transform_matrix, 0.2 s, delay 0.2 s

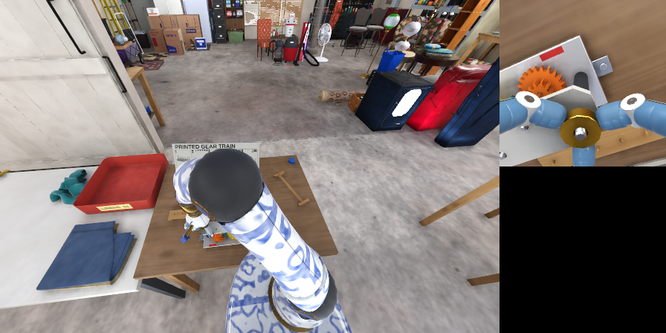R 322 296 101, 1 0 -100, 80 60 1, 25, tips 0 -23 132, 17 10 132, -16 10 132. Base. Camera 19 142 778, 67 -8 -73, -11 -99 0
matrix: -0.597 0.802 0.010 0.322 0.802 0.597 0.003 0.296 -0.003 0.010 -1.000 0.101; gripper: 0.025; thumb: 0.000 -0.023 0.132; index: 0.017 0.010 0.132; middle: -0.016 0.010 0.132
base: 0.000 0.000 0.000

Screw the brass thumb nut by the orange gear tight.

matrix: 0.330 0.944 0.010 0.321 0.944 -0.331 0.004 0.294 0.007 0.009 -1.000 0.101; gripper: 0.010; thumb: 0.000 -0.017 0.129; index: 0.008 0.005 0.126; middle: -0.008 0.005 0.126
